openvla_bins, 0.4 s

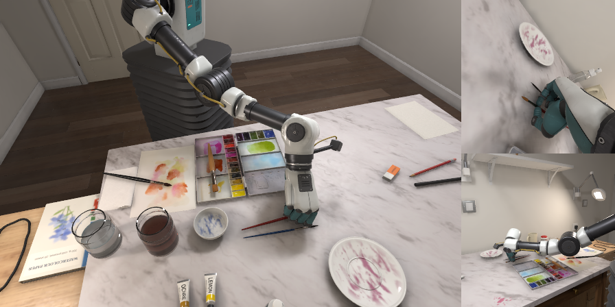R 167 164 650, -15 73 66, 19 68 -71, 0, tips 17 35 106, 19 53 107, 7 44 68, -10 41 61, -22 40 55. Camera 577, -5 -71 -70

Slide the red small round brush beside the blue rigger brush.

128 128 128 128 128 128 37 129 123 128 127 136 128 127 128 132 128 128 130 128 128 130
